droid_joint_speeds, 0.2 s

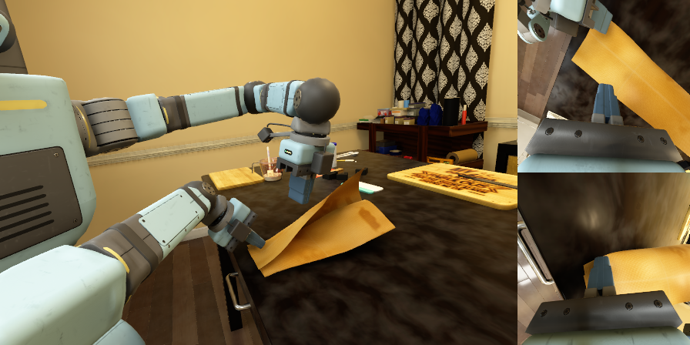R joints 71 -22 -100 85 -146 65 -25, 364 367 16, 40 55 -73, 43 60 68, 0. L joints 101 64 -103 115 105 -93 25, 479 353 140, -23 -4 -97, 40 91 -13, 0. Torso joints 295. Camera 645 -96 310, -47 85 -24, 88 46 -10

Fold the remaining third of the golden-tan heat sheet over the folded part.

[0.00, 0.00, 0.00, 0.00, 0.00, -0.01, 0.00, 1.00, -0.17, 0.57, 0.21, 0.14, 0.47, 0.10, -1.58, 1.00, 0.000]
